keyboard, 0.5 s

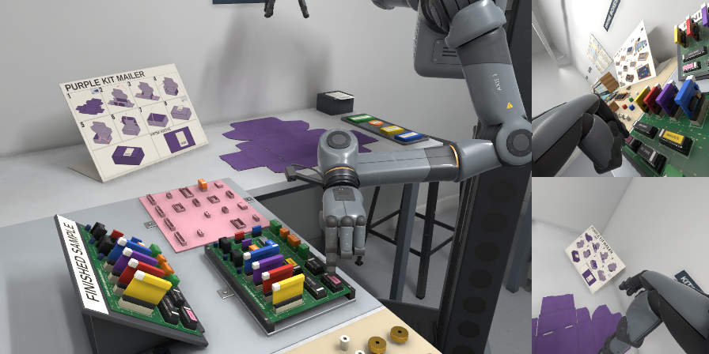R 64 103 1462, 0 100 0, -96 0 28, 96, tips 17 -13 122, 29 106 123, 6 107 125, -18 107 121. L 114 434 617, -1 91 -41, 0 41 91, 0, tips 23 -44 81, 24 -48 124, 6 -44 75, -13 -40 67. Base. Camera 1342, 0 41 91, 100 0 0

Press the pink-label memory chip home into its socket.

L> d1 f12 w1
